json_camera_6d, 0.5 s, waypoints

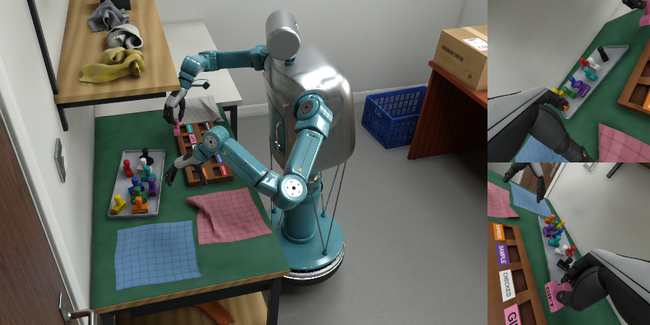R -270 -168 1803, -2 80 60, -70 42 -58, 14, tips 16 31 124, 22 59 125, 4 60 125. L -190 65 1528, 0 79 61, 100 6 -7, 96, tips 15 12 123, 21 -106 124, 4 -106 125. Base. Camera 1901, 1 -79 -61
{"right": {"position": [-0.270, -0.168, 1.803], "rotation": [0.718, 0.433, -0.545, -0.696, 0.420, -0.582], "gripper": 0.014, "thumb": [0.016, 0.031, 0.124], "index": [0.022, 0.059, 0.125], "middle": [0.004, 0.060, 0.125]}, "left": {"position": [-0.190, 0.065, 1.528], "rotation": [0.091, -0.605, 0.791, 0.996, 0.058, -0.070], "gripper": 0.096, "thumb": [0.015, 0.012, 0.123], "index": [0.021, -0.106, 0.124], "middle": [0.004, -0.106, 0.125]}, "base": [0.000, 0.000, 0.000]}

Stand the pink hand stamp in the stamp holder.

{"right": {"position": [-0.236, -0.153, 1.841], "rotation": [0.757, 0.404, -0.514, -0.653, 0.453, -0.606], "gripper": 0.000, "thumb": [0.018, 0.050, 0.118], "index": [0.020, 0.047, 0.120], "middle": [0.004, 0.054, 0.122]}, "left": {"position": [-0.190, 0.066, 1.528], "rotation": [0.091, -0.603, 0.793, 0.996, 0.057, -0.071], "gripper": 0.096, "thumb": [0.015, 0.012, 0.123], "index": [0.021, -0.106, 0.124], "middle": [0.004, -0.107, 0.126]}, "base": [0.000, 0.000, 0.000]}
